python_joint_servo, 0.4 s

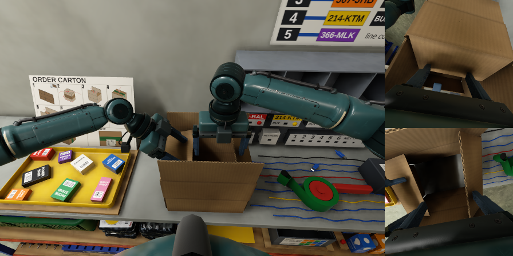R joints 75 26 -79 100 78 -97 73, 441 -73 252, 0 -1 -100, -2 -100 1, 110. L joints 66 40 -81 96 104 -51 131, 462 30 221, -2 -71 -70, 100 -2 0, 84. Torso joints 483. Base. Head 0 44. Camera 111 0 655, 72 0 -69, 0 -100 0
right.servo_j([1.317, 0.455, -1.377, 1.742, 1.353, -1.700, 1.268])
right.gripper.move(0.110)
left.servo_j([1.146, 0.694, -1.406, 1.671, 1.807, -0.895, 2.286])
left.gripper.move(0.084)
torso.move(0.483)
base.move(0.000, 0.000, 0.000)
head.move(-0.001, 0.769)

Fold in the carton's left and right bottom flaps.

right.servo_j([1.277, 0.404, -1.429, 1.689, 1.305, -1.629, 1.273])
left.servo_j([1.116, 0.664, -1.412, 1.623, 1.799, -0.877, 2.252])
